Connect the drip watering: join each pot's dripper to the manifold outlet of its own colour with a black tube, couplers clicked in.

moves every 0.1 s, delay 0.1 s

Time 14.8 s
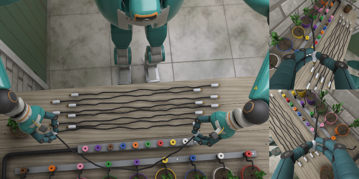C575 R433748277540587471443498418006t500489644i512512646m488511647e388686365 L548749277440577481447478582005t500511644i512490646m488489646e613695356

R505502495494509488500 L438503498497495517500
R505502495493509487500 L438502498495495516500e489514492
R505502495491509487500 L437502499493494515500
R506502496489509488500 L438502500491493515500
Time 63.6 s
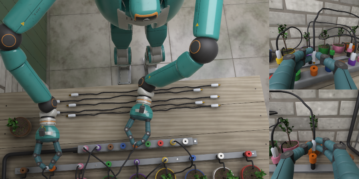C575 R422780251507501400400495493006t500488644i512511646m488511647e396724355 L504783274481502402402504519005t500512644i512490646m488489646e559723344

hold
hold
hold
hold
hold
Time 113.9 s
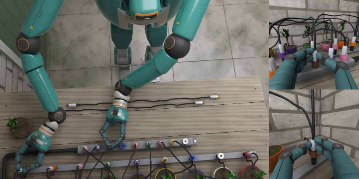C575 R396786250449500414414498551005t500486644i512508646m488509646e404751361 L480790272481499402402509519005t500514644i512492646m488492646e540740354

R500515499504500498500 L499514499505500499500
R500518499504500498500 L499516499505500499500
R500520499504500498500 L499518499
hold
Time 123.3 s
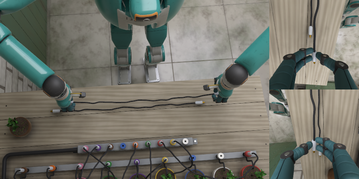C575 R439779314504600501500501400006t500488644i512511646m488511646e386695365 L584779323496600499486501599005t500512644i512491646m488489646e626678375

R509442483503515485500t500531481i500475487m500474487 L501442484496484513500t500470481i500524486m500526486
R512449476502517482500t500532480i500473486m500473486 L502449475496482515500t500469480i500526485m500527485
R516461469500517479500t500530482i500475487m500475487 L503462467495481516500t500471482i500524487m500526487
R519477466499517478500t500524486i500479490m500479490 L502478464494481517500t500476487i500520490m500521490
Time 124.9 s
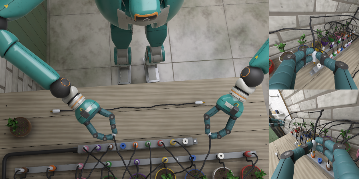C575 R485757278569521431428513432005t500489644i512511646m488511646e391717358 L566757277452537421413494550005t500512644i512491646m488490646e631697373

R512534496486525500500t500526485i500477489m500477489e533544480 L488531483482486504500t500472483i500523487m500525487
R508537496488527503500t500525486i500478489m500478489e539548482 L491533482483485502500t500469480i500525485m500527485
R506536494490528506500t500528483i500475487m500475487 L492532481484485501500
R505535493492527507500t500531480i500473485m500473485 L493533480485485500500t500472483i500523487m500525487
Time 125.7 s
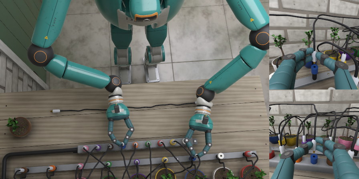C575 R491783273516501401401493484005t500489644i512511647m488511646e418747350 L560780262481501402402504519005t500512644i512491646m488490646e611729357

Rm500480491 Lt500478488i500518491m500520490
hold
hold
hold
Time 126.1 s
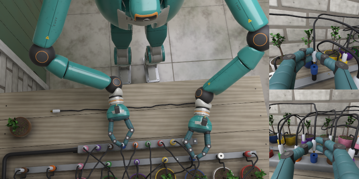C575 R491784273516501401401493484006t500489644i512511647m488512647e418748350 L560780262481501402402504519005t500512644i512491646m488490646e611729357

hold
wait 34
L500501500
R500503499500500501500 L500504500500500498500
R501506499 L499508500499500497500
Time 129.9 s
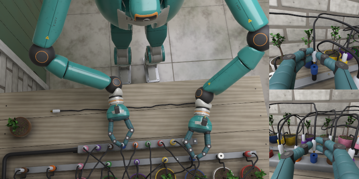C575 R491784273516501401402493484006t500489644i512511647m488512647e418748350 L560781262481501402402504519005t500512644i512491646m488490646e611729357

R501509499500500501500 L500509500
R500510500e504502500 L500510500500499499500
R500511500 L500512500
R500513500 L500513500
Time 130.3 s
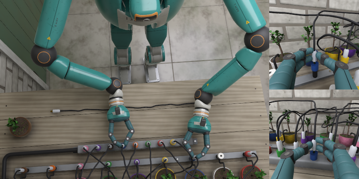C575 R491788273516501401402492484006t500489644i512511647m488512647e420749350 L560785261482501402402507518005t500512644i512491646m488490646e609733357

R500510500 L500509500
Rt500525486i500477489m500477489 Lt500476487i500520490m500521490
Rt500528483i500475487m500475487 Lt500473484i500522488m500524488
Rt500531480i500472485m500473485 Lt500470481i500525486m500526486
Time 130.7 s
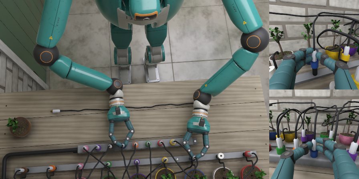C575 R491789273516500401402492484006t500489644i512512647m488512647e421750351 L560786261482500402402507518005t500512644i512491646m488489646e608734357

R499507499 L500508500t500469480i500526485m500527485
R499511499503500501500 L500511500503501499500
R499514500505500501500 L500515500505501499500
R499517500 L500518500
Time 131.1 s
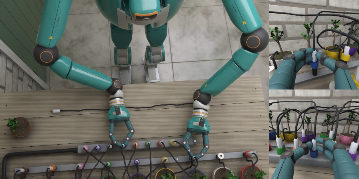C575 R491789273516501401402492484005t500489644i512512647m488511646e421750351 L560786261482501402402507518005t500512644i512491646m488490646e607734357

R499519499505499501500 L500520501505500499500
hold
R499518499504500501500
R500513499503500501500 L500514500503501500500
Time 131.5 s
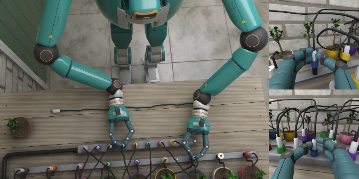C575 R491789273516501401402492484005t500489644i512512647m488511646e421751351 L560787261482501402402507518005t500512644i512490646m488490646e607734357

R500507499502500500500 L500508500502501500500
R499504499 L500504500502501500500
R499501499501500500500e498496498 L500501500501500500500
R500500499 L500500500
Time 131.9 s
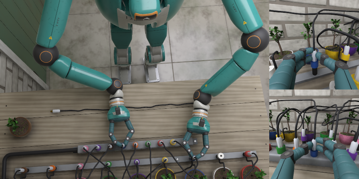C575 R491789273516501401402492484005t500489644i512512647m488511646e420751350 L560786261482501402402507518005t500512644i512490646m488490646e608734357

hold
R499500499
hold
R500500499500500500500t500529482i500474486m500474486 Lt500474485i500522489m500523488
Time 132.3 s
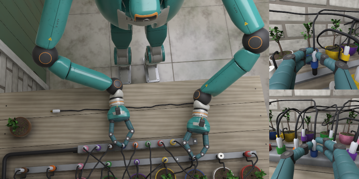C575 R491789273516501401402492484005t500489644i512511647m488511646e420750350 L560786261482501402402507518004t500512644i512491646m488490646e609733357

Lt500478488i500518491m500520490
Rt500530481i500473486m500473486 Lt500477487i500519490m500521490
R500501499t500523487i500480490m500480490 L500502500t500483492i500513494m500515493
R500502499t500507497i500494497m500493497 Lt500495498i500502498m500504498
R499502500t500495501i500503500m500503500 L500503501t500504501i500494500m500496500
R499502502t500494502i500505500m500504500 L500503502t500505501i500493500m500495500
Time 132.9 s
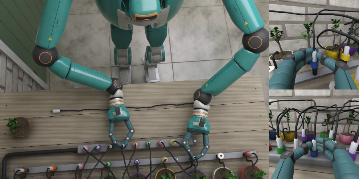C575 R491789273516501401402492484008t500487644i512512647m488513647e420750350 L560786261482501402402507518008t500514644i512489646m488488646e609733357

R498501508t500494502m500504500 L501502507500500500500i500493501m500495500
R497500516500499501500 L503503513t500503501i500497501e506497502
R495495531501494503500t500499500i500501500m500501500 L504501524501501500500t500501500m500499500e514492506
R492487541503488505500 L505495531502502500500
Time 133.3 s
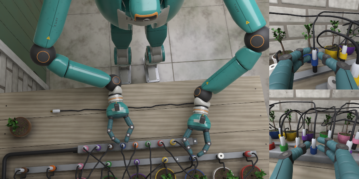C575 R490787281520502402402490480017t500482646i512516647m488516647e415748352 L561785267481501402402507519017t500518645i512483647m488484646e612731359

R492479536505481507500e457462506 L506491530506505499500t500499500i500501500
R493475525507476509500e457446505 L505489524511508497500
R493472516508475510500e461439508 L505486518513510496500
R491471512509475511500 L504483515514511497500
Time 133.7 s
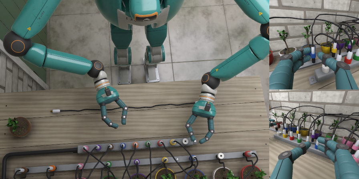C575 R487778292545513412413483454017t500483646i512516647m488516647e401734354 L563781278473513404404507528016t500517645i512484647m488484646e621722363

R485472510510476513500 L504482514515512497500
R479473509511477514500 L504478512515513496500
R474478507512478515500 L504478512515514496500
R469484505513479516500 L505478512515515496500
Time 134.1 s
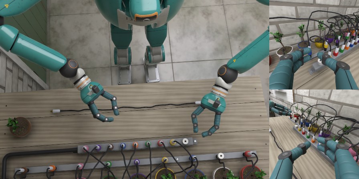C575 R479765297569539439443477421017t500483646i512516647m488516647e385702366 L564771284456537418413503549016t500517645i512484647m488484646e631700372

R466489503515481516500 L506481515516516494500
R464492503516483517500e497476512 L507482518517516491500
R462494504515485519500 L508486522516517489500
R458496504515486521500 L509490525515519487500
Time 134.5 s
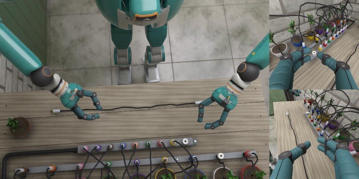C575 R463762300567568469471485406017t500483646i512516647m488516647e383690372 L567763293444560442428499569016t500517645i512484647m488484646e634689380

R456499504514488523500 L511496529514520485500
R455500504512490524500 L511498530512520484500
R454501504510491524500e509487493 L510503531511520482500
R454504504507492522500e508489494 L508509530510519480500
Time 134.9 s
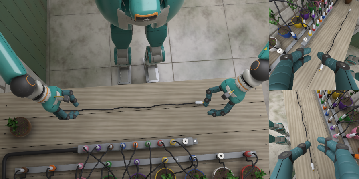C575 R442762302542590492489496401017t500483646i512516647m488516647e385684370 L572762307449581472452500587016t500517645i512484647m488484646e634684383

R455507504505494521500 L506517525509517478500
R456513505504495519500 L505525519509515477500
R460522504502495517500 L502531512508515477500
R467532503500495515500 L500534505506515477500
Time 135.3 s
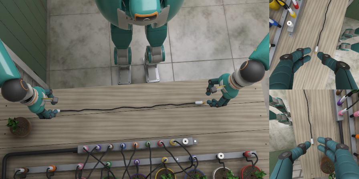C575 R422767304515599499498500400017t500483646i512516647m488516647e386683369 L575773316475597493475501597016t500517645i512484647m488484646e627680374

R478545502499493513500 L499538502504514479500
R488553502499492510500e509514482 L498540501502512482500e466507466
R495545501500495506500 L499534501501507489500e476508476
R499531500 L500523500
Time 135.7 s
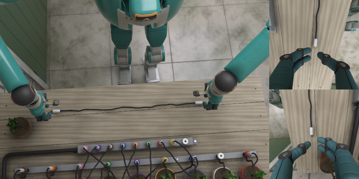C575 R415788305500600499508499400017t500483646i512516647m488516647e389689363 L575789317500600499492501600016t500517645i512484647m488484646e613683360

R500516501 L500512501
hold
hold
hold
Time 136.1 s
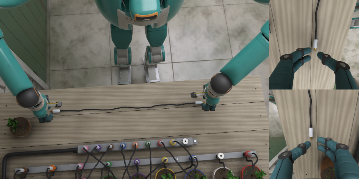C575 R415791305500600499508499400017t500483646i512516647m488516647e390691362 L575792317500600499492501600016t500517645i512484647m488484646e613684359

R513509503500501500500 L489509499
R523517507500502499500 L480516498500499500500
R516518505 L486517499
R505513501500501500500 L495513500
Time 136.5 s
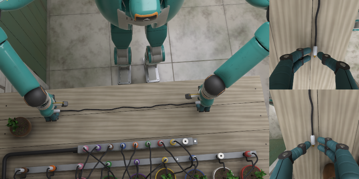C575 R421797307501600499506499400017t500483646i512516647m488516647e392693359 L569797317500600499492501600016t500517645i512484647m488484646e609688355

R500510500 L500510501500500501500
R500509501 L501509501
R500508501 L500508500
R500507500 L500507500
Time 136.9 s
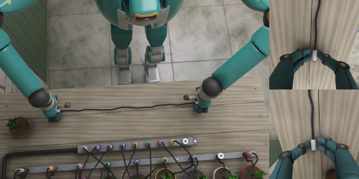C575 R421801307500600499505499400017t500483646i512516647m488516647e392695358 L569801317499600499491500600016t500517645i512484647m488484646e608691354

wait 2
Rt500501500
Lt500501501
Rt500504500i500496500m500496500 Li500504500m500504500
Ri500495500m500495500 Li500505500
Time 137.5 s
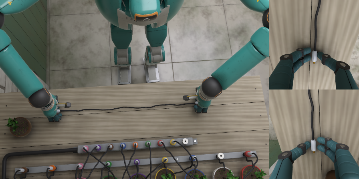C575 R421801307500600499505499400017t500482645i512516646m488516646e393696358 L569802317499600499491501600015t500516645i512484647m488484646e608691354

R500502500t500505500 L500502500i500505500m500505500
Rt500505500i500495500m500495500 Lt500501500i500505500m500505500
Rt500499500i500495500m500499500 Li500505500m500502500
R499502499t500499500i500495500m500501500 Li500505500m500499500
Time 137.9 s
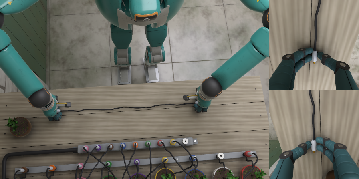C575 R421801307500600500505500400010t500485646i512511647m488512647e392695358 L569802317499600499491501600011t500517645i512489647m488488647e608691354

Rt500514494i500491496m500490496 Li500505500
Rt500528486i500483491m500480491 Lt500493498i500505498m500506498
Rt500536477i500476485m500473485 L500502501t500479491i500514493m500517493
R500499500t500534478i500475485 L500500501t500468482i500523486m500526487
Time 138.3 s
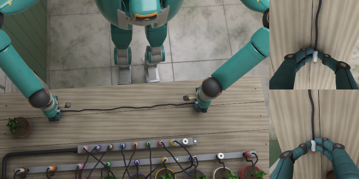C575 R421801307500600499505499400006t500487645i512509646m488511646e392696358 L569802317499600499491501600008t500516645i512492647m488489646e608691354

R500487500t500533479e500490503 L500488501t500467480i500526485m500526486
R501472500t500530482i500476487m500475487 L499471500t500470482i500525486m500525487
R502454500500503498500t500525486i500481490m500479490 L498453500499497502500t500476487i500520489m500520490e508470515
R504443501502506497500t500523488i500482491m500481491 L498443501499494504500t500478488i500519490m500519491e513467521
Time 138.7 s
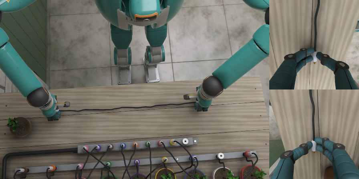C575 R422793307501600499505499400005t500488644i512509646m488511646e390689362 L569793317499600499491501600005t500514644i512493646m488491646e610683358

R508437498502510494500t500525487i500481490m500479490 L502437498498491506500e519469528
R513439495502512492500t500528484i500478488m500477488 L508438494497488508500t500474486i500521489m500522489e523475532
R522445489501514489500t500531481i500475486m500474486 L516444489496485510500t500471483i500524487m500524487e526484533
R533452484500515486500t500532479i500474485m500473485 L524452484495483511500t500472484i500523487e526491533
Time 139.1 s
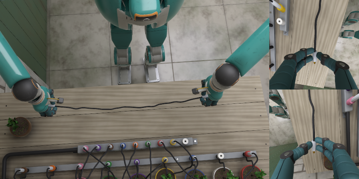C575 R426765305511599500489501401005t500488644i512510646m488511646e388680368 L570765315489599493475504597005t500514644i512492646m488491646e620672372

R543463480500514484500 L532464480494482511500t500475487i500521489m500521490e524499529
R551474477500513482500t500527484i500478488m500477488 L537473477493481511500t500478488i500519490m500519491e520502525
R556488477501512482500t500524487i500481490m500479490 L537488476493481511500
R558495478501511481500t500527484i500478488m500477488 L534495476493483510500
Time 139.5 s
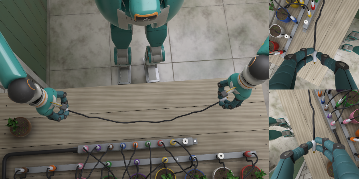C575 R447750296535593495469507405005t500488644i512510646m488511646e393680362 L585750305476595479448506585005t500514644i512492646m488490646e630673383

R560500481500509481500t500530481i500475486m500474486e515510480 L525500479494485509500
R560502485498507482500t500532480i500474485m500473485e516510480 L514501480494488509500
R561502487497505482500e515513482 L508501481493490509500
R562503488496504482500 L506502482492490509500
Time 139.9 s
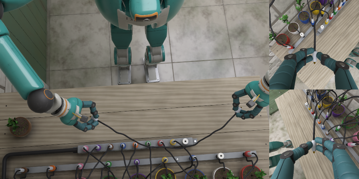C575 R475750288559580489461517410005t500488644i512510646m488511646e400685353 L594750295469588464430504572005t500514644i512492646m488490646e633677385

R561502488494504482500 L504501482492490509500
R562503490493504481500e512534483 L503502484491490510500
R563503493491504480500e512542484 L503501486489490510500
R563504496489505480500 L503501489488491510500
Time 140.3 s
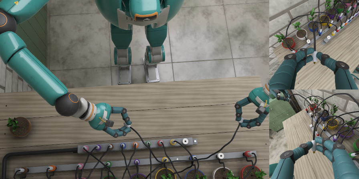C575 R503750283578559479461520410005t500488644i512510646m488511646e407698346 L596750287463577448420502559005t500514644i512492646m488490646e635681386

R563504498487507479500 L500502491486491511500
R563507500485510479500 L498506492484491511500
R559514502484513481500 L494512491482490510500
R554520504484517483500e544540487 L492517490481489510500
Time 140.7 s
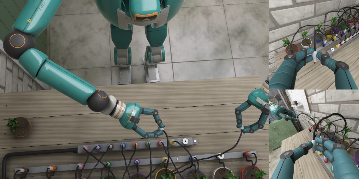C575 R531751282587528460455516412005t500488644i512510646m488511646e419714339 L596751282462557428412500547005t500514644i512492646m488490646e638686389

R544526503484521486500 L490522489481490509500t500476487i500520489m500521490
R533530501486525490500 L491526487482491507500
R524530500489527494500 L492526486483492506500t500478488i500519490m500519490
R518530499491528498500 L493527486485492505500
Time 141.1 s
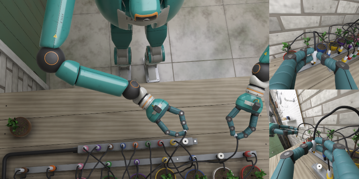C575 R548762281572501430431510428005t500488644i512510646m488511646e442734337 L592761277468531410406500533005t500514644i512492646m488491646e636698380

R512529498494529502500 L493526485486493504500t500476487i500520489m500520490
R507527497497529504500 L494525485487494503500t500477488i500519490
R506527497500529506500e553537529 L495526484487493503500t500476487i500520489
R505526496502527507500e552536536 L496526483489494503500t500473484i500523487m500523488
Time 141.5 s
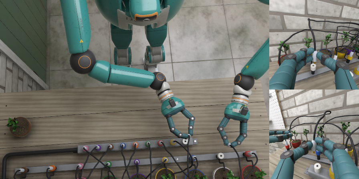C575 R552774279536496407407503464005t500488644i512510646m488511646e465751347 L589772270477510403403500523005t500514644i512492646m488491646e629716370

R503523496502517505500e537525530 L496522485493496502500t500476487i500520489m500520490
R501516496501506502500e517511516 L497514487t500478489i500519491m500519491
R499509497t500529482i500476487m500475487 L498507492
Rt500524487i500480490m500479490 Li500519490
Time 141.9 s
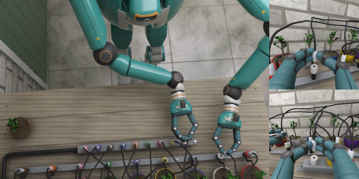C575 R552783277515501401401498484005t500488644i512510646m488511646e475758355 L588780264481500402402499519005t500514644i512492646m488491646e623725366

Rt500523488i500482491m500481491
hold
hold
hold
